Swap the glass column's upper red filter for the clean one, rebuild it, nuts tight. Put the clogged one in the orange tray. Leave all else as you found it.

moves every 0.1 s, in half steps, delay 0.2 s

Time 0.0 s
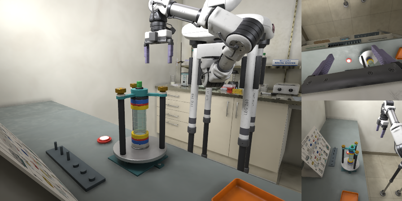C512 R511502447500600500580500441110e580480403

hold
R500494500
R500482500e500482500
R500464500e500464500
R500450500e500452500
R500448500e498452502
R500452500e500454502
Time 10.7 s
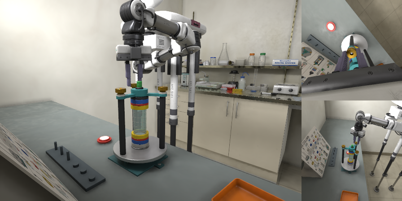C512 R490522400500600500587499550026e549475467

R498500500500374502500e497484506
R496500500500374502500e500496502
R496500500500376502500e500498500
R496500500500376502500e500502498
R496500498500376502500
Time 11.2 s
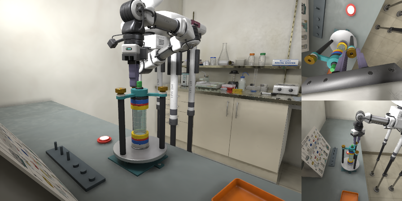C512 R491522400500600500493500600026e548471469

R496500498500374502500e502508498
R496500498500374502500
R496500498500376502500e502510496
R496500498500376502500e500506498
R498500498500376502500e498494502
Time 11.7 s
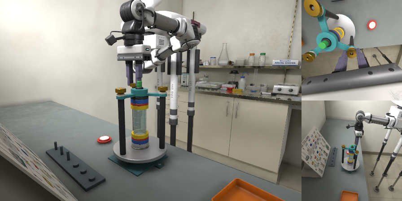C512 R490522400500600500404500527026e548471469

R498500498500374502500e500502500
R498500498500374502500
R498498498500376502500e502510496
R498500498500376502500e502504498
R498498498500374502500e502506498
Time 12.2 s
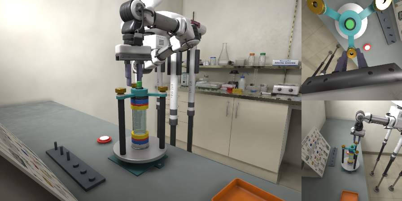C512 R490522400500600500425500433026e548471469

R498498498500374500500e500504498
R498498498500384500500
R498500498500424500500
hold
hold
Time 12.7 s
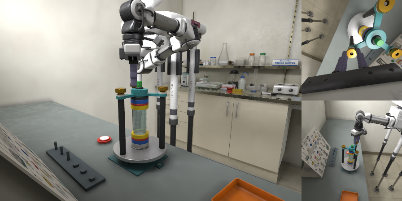C512 R490521400500600500522500402026e548470469

hold
R500500500500500500500
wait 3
R498500500500502500510
R498500500500512500500
R500500500500552500500
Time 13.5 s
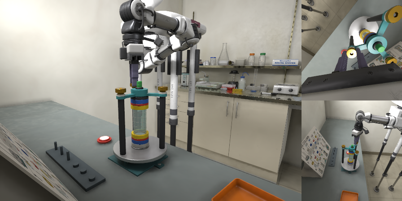C512 R490521400500600500528500404026e548470469

R500500498500594500500
R502500498500618500500
R500500500500624500500
R500500500500624500500
R500500500498624500500
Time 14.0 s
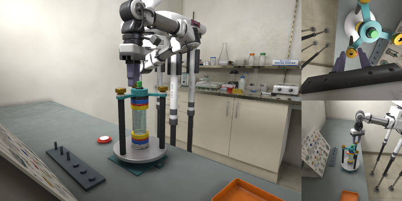C512 R490521400500600500451500413036e549475467

R502500500498622500500
R502500502500622500500
R500500500500624500500e498506496
R498500500500624500500
R500500500500624500500
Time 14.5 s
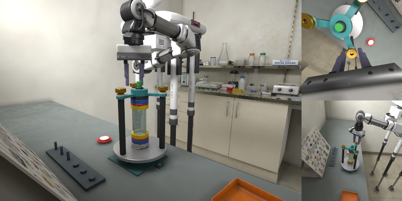C512 R490521400500600500400500504036e549480465

R500500500500624500500e500498500
R500500498498624500500e500486504
R500498500498624500500
R500502502500624500500e500504500
R500502500500622500500e500494502
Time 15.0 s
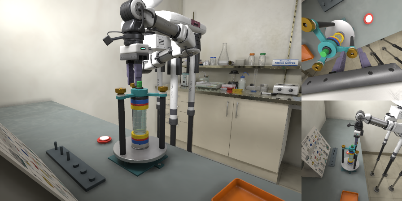C512 R490521400500600500459500591036e550481465

R500500500500622500500
R500498500500624500500
R500500500500624500500e500496502
R500500498498624500500
R500500500498624500500
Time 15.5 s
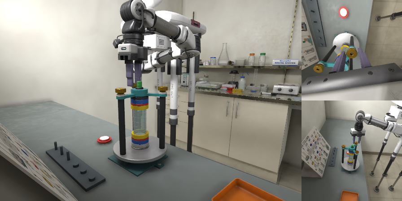C512 R490521400500600501563500577036e549481465

R500502502500624500500e500494502
R500500500500624498500
R500498500498614498483e500500500
R498500500500574500500
R500500498500530500500
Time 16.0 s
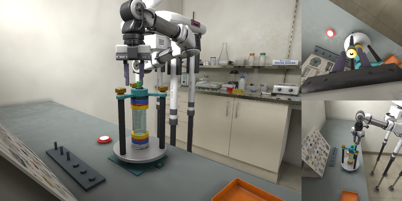C512 R490521400500600500598500480036e549481465

hold
R500500500
hold
R500500500500492500500
R500500500500450500500
R500500500500404500500
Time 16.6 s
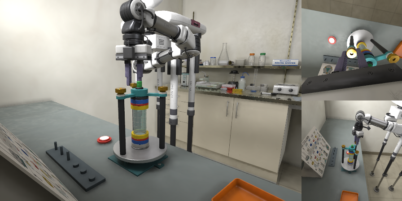C512 R490521400500600500595500468027e549482465

R500500500500380500500
R498500500500376500500
R498500500500376500500
R498500500500376502500e495466512
R498500500500374502500
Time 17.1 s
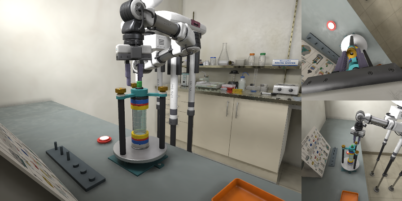C512 R490521400500600500585500553027e549476467

R498500500500374502500e495476508
R498500500500376500500e498496500
R498500500500376500500
R496500498500374502500e500502498
R496500498500374502500e500502498
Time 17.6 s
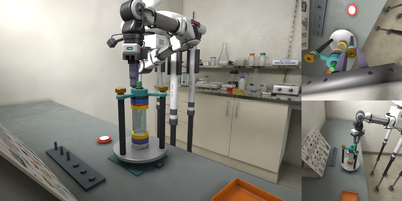C512 R491521400501600500489500599027e548471469

R496500498500376502500e500504498
R498500498500376502500e500502500
R498500498500374502500e500500500
R498500498500374502500e502508498
R498500498500376502500
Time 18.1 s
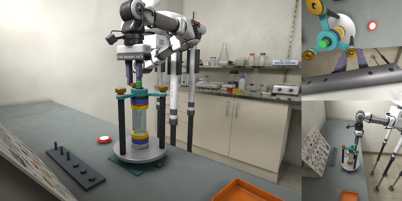C512 R490521400501600500406500534027e548470469

R498500498500376502500e500500500
R498500498500374500500e502506498
R498500498500374500500e502506498
R498500498500376500500e500504498
R498500498500376500500
